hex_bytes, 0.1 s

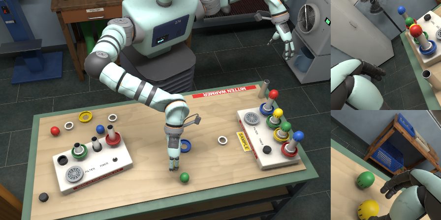R 33 879 466, 0 100 0, -14 0 -99, 41, tips 13 12 104, 20 66 105, 6 66 105. L 456 734 883, 0 100 0, -53 0 85, 81, tips 13 10 103, 18 -89 104, 3 -90 105. Base. Camera 1806, 0 79 62, 100 0 0

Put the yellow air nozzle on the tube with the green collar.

8097F18548008008007C8800800800800800800800800800800800800800800800000800800800800800800800800800800800800
